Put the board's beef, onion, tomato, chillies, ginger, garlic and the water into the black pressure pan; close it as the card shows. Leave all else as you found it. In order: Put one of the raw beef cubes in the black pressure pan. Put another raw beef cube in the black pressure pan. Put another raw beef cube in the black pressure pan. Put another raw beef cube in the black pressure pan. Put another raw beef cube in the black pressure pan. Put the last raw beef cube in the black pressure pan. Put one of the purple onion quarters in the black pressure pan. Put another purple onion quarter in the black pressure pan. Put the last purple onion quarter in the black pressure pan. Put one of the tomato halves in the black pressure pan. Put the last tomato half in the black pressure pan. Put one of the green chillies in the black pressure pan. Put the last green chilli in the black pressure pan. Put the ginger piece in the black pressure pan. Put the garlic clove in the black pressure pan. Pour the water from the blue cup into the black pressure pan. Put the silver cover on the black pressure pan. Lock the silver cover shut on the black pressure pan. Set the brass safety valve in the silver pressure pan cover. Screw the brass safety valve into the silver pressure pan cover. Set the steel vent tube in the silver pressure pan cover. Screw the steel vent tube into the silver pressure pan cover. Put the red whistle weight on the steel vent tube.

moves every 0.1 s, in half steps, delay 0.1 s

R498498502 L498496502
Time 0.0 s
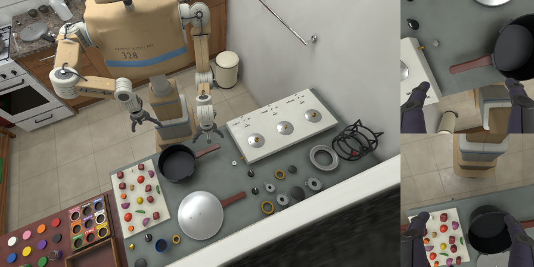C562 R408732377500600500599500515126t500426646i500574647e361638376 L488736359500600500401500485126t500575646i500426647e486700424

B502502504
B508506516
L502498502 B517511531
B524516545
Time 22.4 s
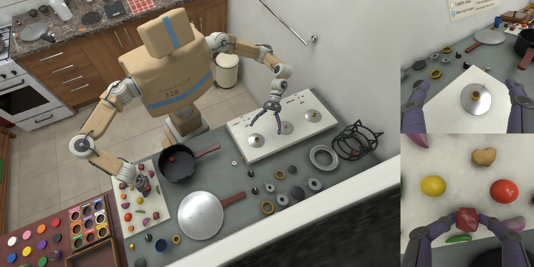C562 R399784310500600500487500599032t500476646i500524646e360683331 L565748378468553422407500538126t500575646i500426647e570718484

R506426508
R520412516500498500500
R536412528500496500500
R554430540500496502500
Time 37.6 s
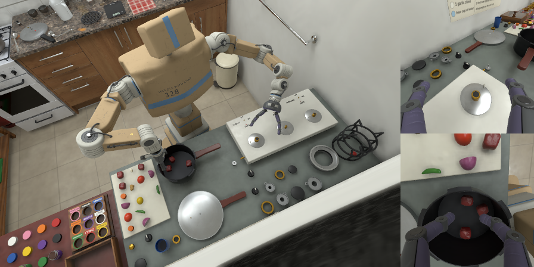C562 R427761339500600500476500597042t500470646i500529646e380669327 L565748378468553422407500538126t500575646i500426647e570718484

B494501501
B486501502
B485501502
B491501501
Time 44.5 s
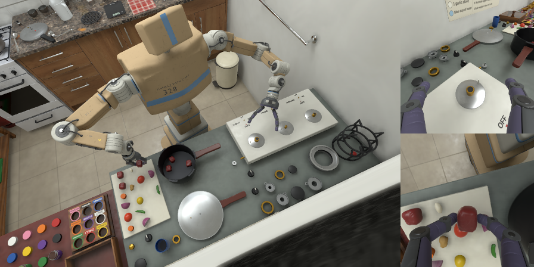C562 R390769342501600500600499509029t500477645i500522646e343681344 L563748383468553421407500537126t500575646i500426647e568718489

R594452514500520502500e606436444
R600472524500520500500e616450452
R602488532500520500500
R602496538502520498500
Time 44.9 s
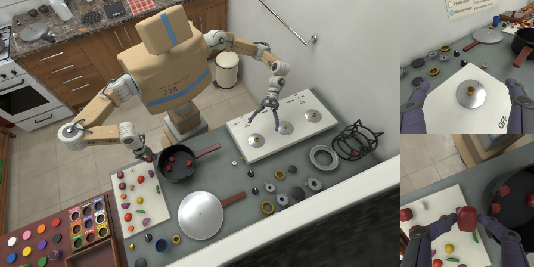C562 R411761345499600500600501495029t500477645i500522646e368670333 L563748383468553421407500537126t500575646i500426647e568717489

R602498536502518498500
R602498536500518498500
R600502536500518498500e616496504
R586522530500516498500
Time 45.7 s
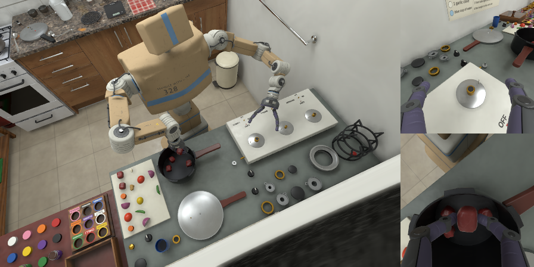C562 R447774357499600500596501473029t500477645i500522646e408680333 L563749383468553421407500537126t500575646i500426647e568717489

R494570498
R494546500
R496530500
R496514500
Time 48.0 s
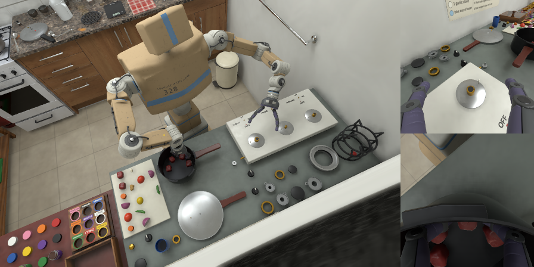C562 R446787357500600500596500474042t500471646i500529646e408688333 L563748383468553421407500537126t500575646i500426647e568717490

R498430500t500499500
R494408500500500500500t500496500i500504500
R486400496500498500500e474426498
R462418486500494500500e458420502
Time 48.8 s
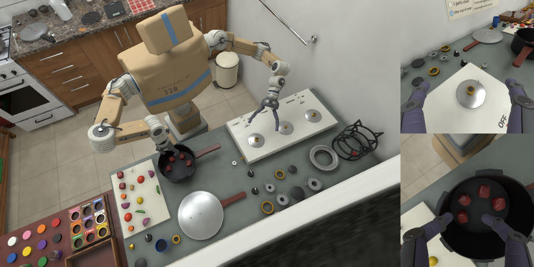C562 R427762349501600500599500484049t500467646i500533646e383668331 L563748383468553421407500538126t500575646i500426647e568718489

R398498460500482502500
R396498460500484502500
R398500460498484500500
R400508464498482500500
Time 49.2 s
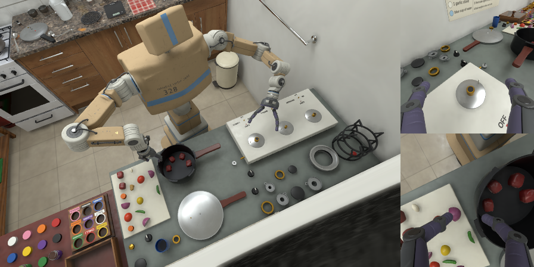C562 R405762340501600500600499497049t500467646i500533646e356672337 L563748383468553421407500537126t500575646i500426647e568718490

R402522470500482502500
R402532476500484502500
R402534482498484502500
R398526486498482502500
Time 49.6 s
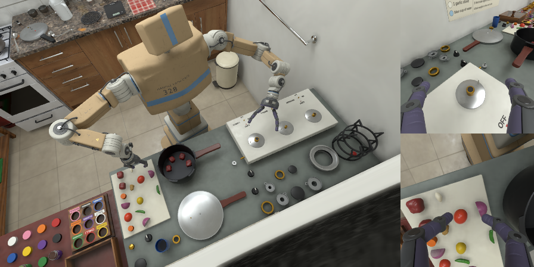C562 R384769335501600501600499509049t500467646i500533646e337681349 L563748383468553421407500537126t500575646i500426647e568718489

R394514488498482502500
R396504488498482502500
R402500490498484502500e458518560
R420498492500486502500e472502542
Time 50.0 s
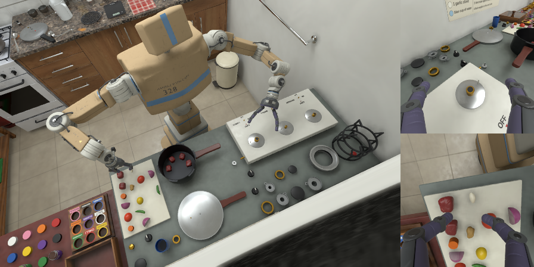C562 R362771332501600501598499522049t500467646i500533646e324688364 L563748383468553421407500538126t500575646i500426647e568717489

R446498494500490502500e484492524
R472498496e494494510
R490496498
hold
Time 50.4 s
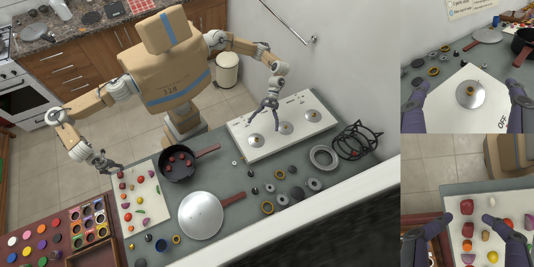C562 R354771331500600501597499526049t500467646i500533646e322687368 L563748383468553421407500537126t500575646i500426647e568717489

hold
hold
hold
R502496502
hold
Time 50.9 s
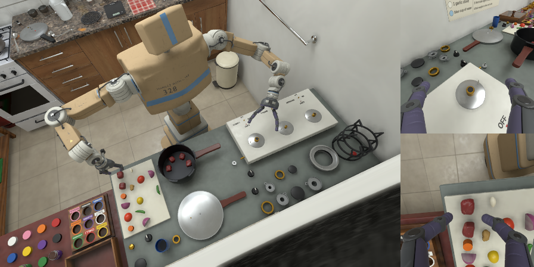C562 R355771331500600501597500526049t500467646i500533646e322687368 L563748383468553421407500537126t500575646i500426647e568717489

R502498502
hold
hold
hold
R500506502498498500500
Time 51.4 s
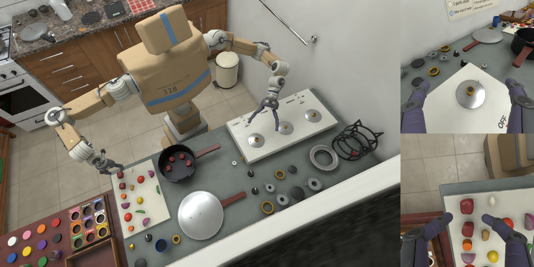C562 R355771331500600501597500526049t500467646i500533646e322687368 L563748383468553421407500537126t500575646i500426647e568717489

R500518502498496500500
R500534502500494500500
R498546500500494500500
R498550500
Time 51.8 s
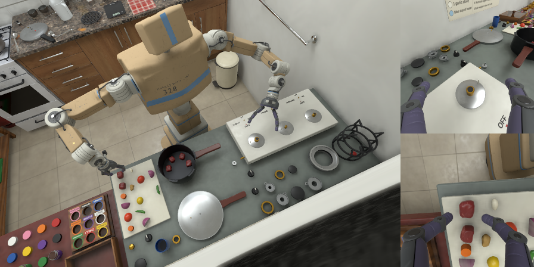C562 R355779331500600500596500530049t500467646i500533646e323687366 L563748383468553421407500537126t500575646i500426647e568717489

R500544502
R500532504
R500520502
R500510502
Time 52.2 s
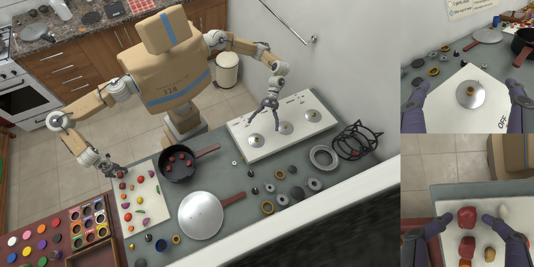C562 R355787331500600500595500530049t500467646i500533646e324687363 L563748383468553421407500537126t500575646i500426647e568717489

hold
hold
Rt500504500i500495500
hold
Rt500504500
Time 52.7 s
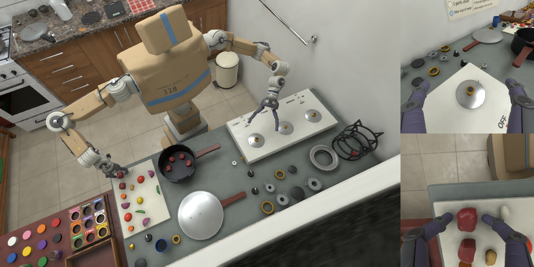C562 R355787331500600500595500530046t500469646i500531646e324687363 L563748383468553421407500537126t500575646i500426647e568717489

Rt500504500i500495500
Rt500504500i500495500
Rt500504500i500495500
Rt500504500i500495500
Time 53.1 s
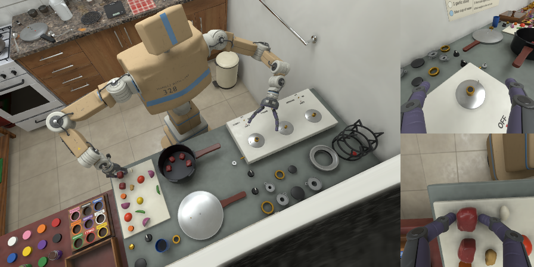C562 R355787331500600500595500530035t500474646i500525646e324687363 L563748383468553421407500537126t500575646i500426647e568717489

Rt500504500i500495500
Rt500501500i500500501
Rt500502499i500496498
Rt500505498i500490497
Rt500508497i500486495
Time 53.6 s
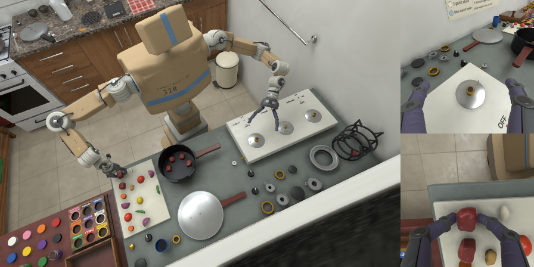C562 R355787331500600500595500530030t500476646i500523647e324687363 L563748383468553421407500537126t500575646i500426647e568717489

Rt500508498i500488496
Rt500508498i500488496
Rt500508498
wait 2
R500484502
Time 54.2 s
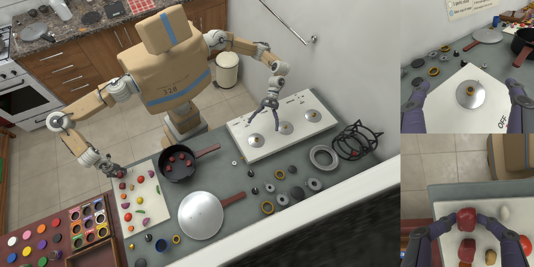C562 R355787331500600500595500530027t500477645i500521646e324687363 L563748383468553421407500537126t500575646i500426647e568717489

R500468502
R506444502500498500500
R518428504500496500500
R550436510500492500500
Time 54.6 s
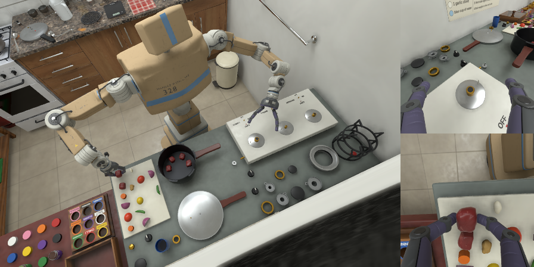C562 R357777331500600500595500531027t500477645i500521646e323687366 L563748383468553421407500537126t500575646i500426647e568717489

R582456514500488500500
R600474514500486500500
R604486516502486500500
R602486518502486500500
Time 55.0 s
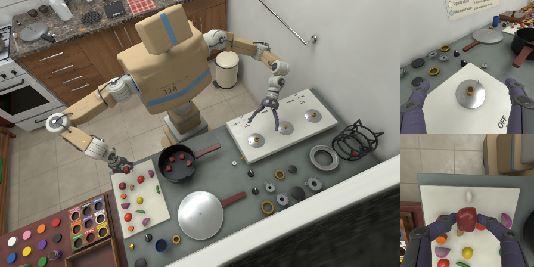C562 R376771333500600500592500540027t500477645i500521646e331685354 L563748383468553421407500537126t500575646i500426647e568717489

R604480518500486500500
R598462514500486498500e580470436 Le500502498
R592450512502486498500e580448446
R592456504500488498500e594438454
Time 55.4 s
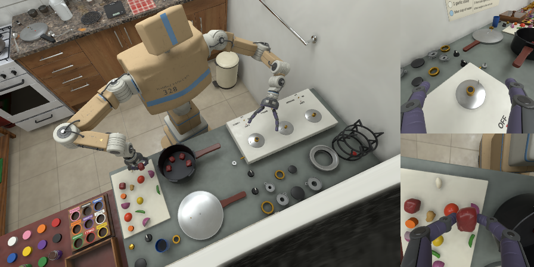C562 R398764336500600500587500550027t500477645i500521646e348679340 L563748383468553421407500537126t500575646i500426647e568718489

R598474498500488500500e608438458
R602488494500486500500e618448466
R604494492502484498500
R604496490500486498500
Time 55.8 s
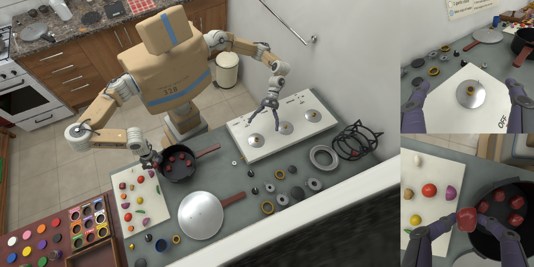C562 R420761335499600500581501558027t500477645i500521646e372668333 L563748383468553421407500537126t500575646i500426647e568718489

R604498492500486498500
R602498492500486498500
R600502492500486498500
R586524492500488498500
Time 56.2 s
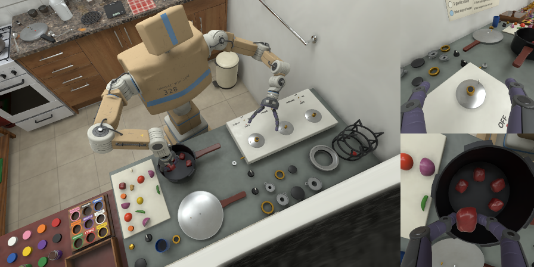C562 R443761333499600500575500566027t500477645i500521646e395668332 L563748383468553421407500537126t500575646i500426647e568718489

R568552494498490498500
R538580496498494498500
R510592498
R496584500
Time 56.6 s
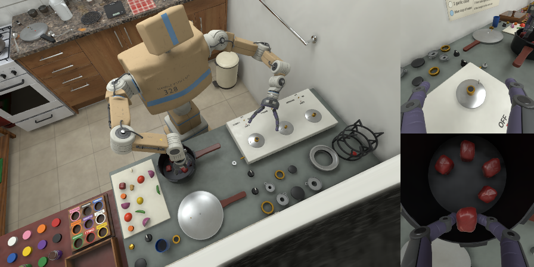C562 R453777332499600500571500570027t500477645i500521646e407679333 L563748383468553421407500537126t500575646i500426647e568718490

R494568500
R494544500
R494528500
R496512500
